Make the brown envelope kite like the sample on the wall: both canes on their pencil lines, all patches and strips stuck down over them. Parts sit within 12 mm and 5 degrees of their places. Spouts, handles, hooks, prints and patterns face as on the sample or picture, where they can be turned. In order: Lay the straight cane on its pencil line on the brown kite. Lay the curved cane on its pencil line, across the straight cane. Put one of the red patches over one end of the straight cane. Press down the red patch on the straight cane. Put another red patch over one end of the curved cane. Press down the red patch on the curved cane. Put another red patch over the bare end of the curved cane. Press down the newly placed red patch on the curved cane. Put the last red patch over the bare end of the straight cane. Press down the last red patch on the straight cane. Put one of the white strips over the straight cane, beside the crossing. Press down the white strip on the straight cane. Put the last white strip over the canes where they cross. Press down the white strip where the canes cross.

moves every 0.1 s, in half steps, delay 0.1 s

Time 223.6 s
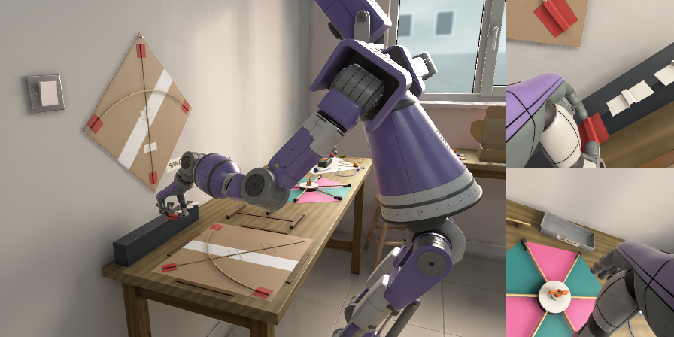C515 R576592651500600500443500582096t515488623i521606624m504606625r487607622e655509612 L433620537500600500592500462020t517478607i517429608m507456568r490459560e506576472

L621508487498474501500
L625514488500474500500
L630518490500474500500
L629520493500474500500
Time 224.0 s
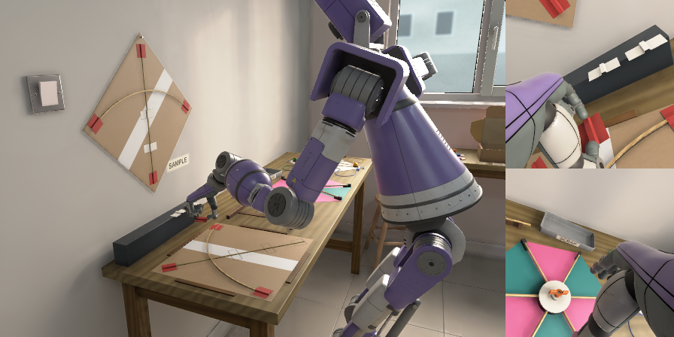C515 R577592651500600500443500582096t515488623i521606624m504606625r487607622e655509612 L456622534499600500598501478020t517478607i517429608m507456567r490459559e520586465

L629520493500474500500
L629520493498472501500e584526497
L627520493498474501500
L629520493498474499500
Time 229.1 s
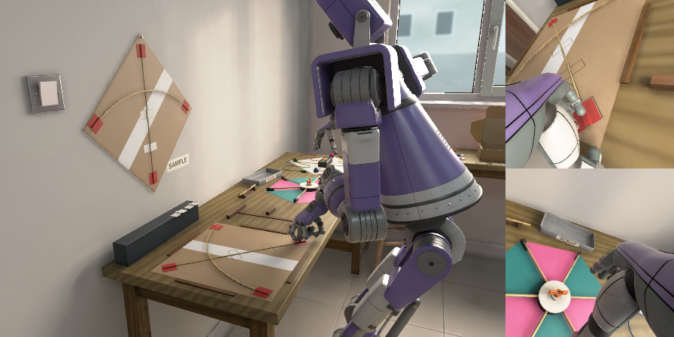C515 R577592651500600500443500582096t515488623i521606624m504606625r487607622e655508612 L542640531509600503593491535029t516484607i516423606m507456574r490460566e565595463

L502524501i499499503
hold
L504520501500502494500i499497506
Li499497507
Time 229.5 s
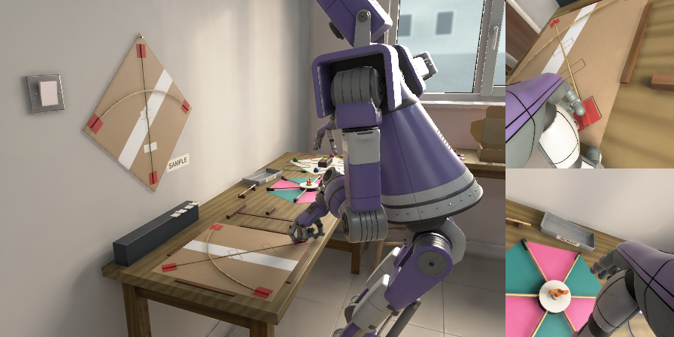C515 R577592651500600500443500582096t515488623i521606624m504606625r487607622e655508612 L542641531507600504593492536029t516484607i517424603m507456574r490460566e565595463

hold
Li498496508
Ri499500500m500493500r500499500
Ri497500500m500467494r500480501 Li498495508
Ri495500500m501444473r501448487 Li498494508
Ri495500500m502448456r502437457
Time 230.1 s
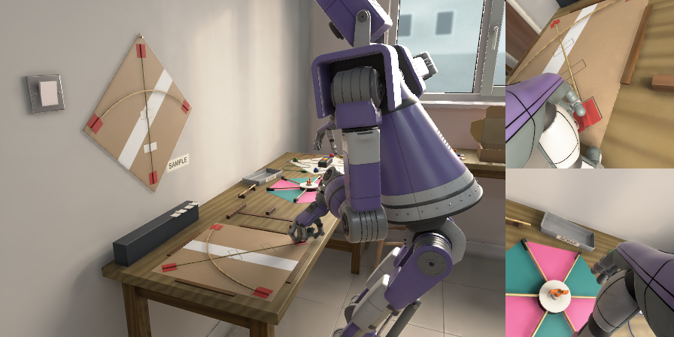C515 R577592651500600500443500582093t515488623i519606624m504585623r487595623e655509612 L542641531506600504593493536029t516484607i516424605m507456574r490460566e565595463

Rm502471460r502456447 Li498493508
Rm501491477r502484459
Rm501497491r501498485
Rm500499494r500500494
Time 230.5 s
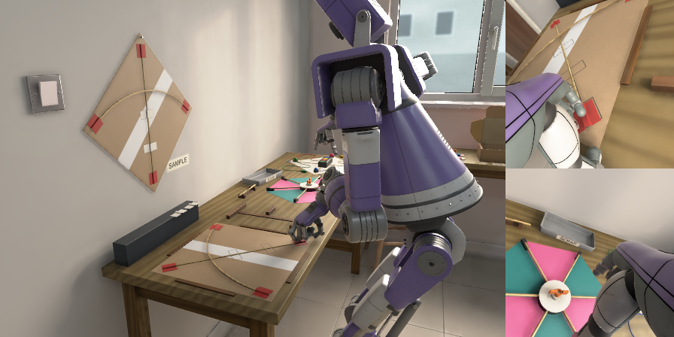C515 R577592651500600500443500582072t515488623i515605624m506544579r490540570e655509612 L541641531506600504593493535028t516484607i516425606m507456574r490460566e565595463

R498500501t500502501i500492502m500500496 Lt500499499i499499505
R486502496499498502500t500507502i500487502 L506518498t501497499i500501503
R472504489499496504500t500512501i500484497 L506510498i500499501
R450506477498490509500t500513501i500488494 L504494499t500496499i500502501
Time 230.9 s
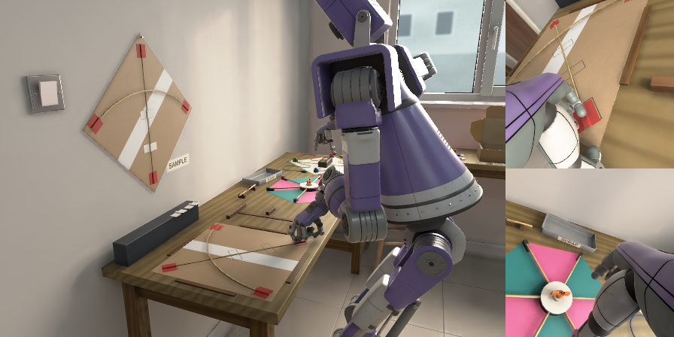C515 R576592650499600500442500582066t515490624i515598625m506543574r490540566e654509612 L541641532506600504593493535027t516483607i516425606m507456574r490460566e565595463

R428510464497486513500t500510500i500489487 L498478501t501493498i501506499m500500497r500499498
R406514454497482518500i500490485 L479462508501506498500t501489497i502511497r500500497
R392516447497480519500t500501497i500496492 L459454518500510500500t501491498i501509497m500500497r500500497
R385516445498478521500t500505493i500497494 L433460527501516502500t500504501i499496502m500501503r500500502e444502524
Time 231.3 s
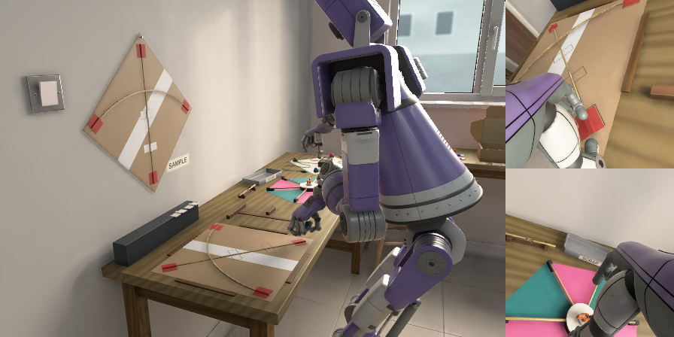C515 R558595642489599497434494575043t515504625i515579611m506543574r490540566e648513617 L539635533509600504594490532014t517473604i518433605m507456571r490460563e564595464

R385516445496478522500t501510486 L413468537501520502500e429500528
R382518444496476522500t501513489i500498499 L393472542499524502500e421496530
R387518444498478521500t501514499i502491497m500500498r500501498 L390476543499524502500e424492532
R408514453499482517500t499497501i500501500m500501500r501500500e438546517 L408480536501520504500i500499500e436490522
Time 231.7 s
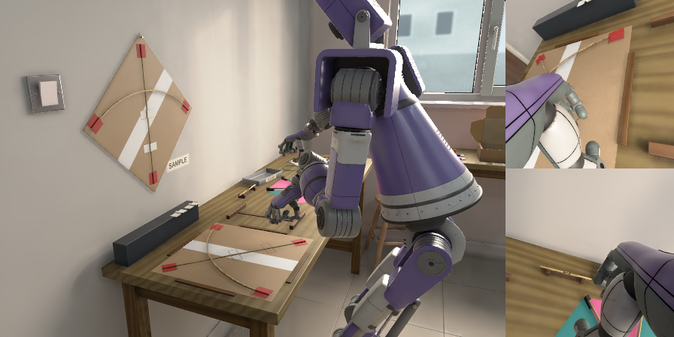C515 R533598631475596492424485563030t516515613i516577608m506544574r490540566e634522625 L521628540508600502598492518022t517479606i517427607m507457574r490459566e551595470

R430510466497486513500t499499496i500500499m500500501e460546507 L433486527501516502500
R447510475497490511500t499496493i499505501m500500501r500500501e475550499 L448488521501512502500
R450508477499490513500t501500494e476550496 L450490520501512502500
R435510468499488513500t501500496e467562493 L435488527501516502500
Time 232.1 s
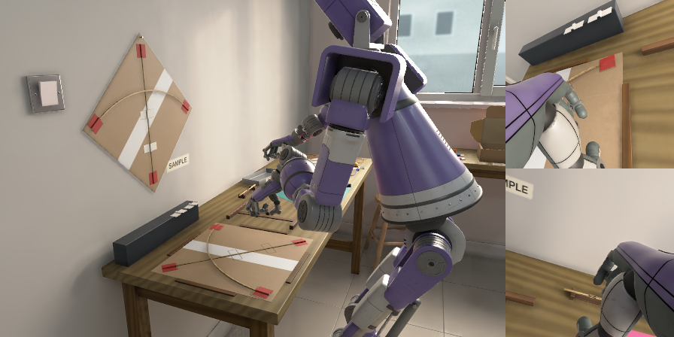C515 R518600623467593488420479556030t515515610i516577607m506544575r490540566e624532627 L506625547507600501600493507022t517479606i517427607m507457574r490459566e540593474

R409514457497482518500e447578488 L410484536501520504500
R390518448495480520500e430586480 L392478543501524504500
R383518446498478521500e421588470 L386476546501526504500
R387518444498480521500e420588460 L384476547501526504500
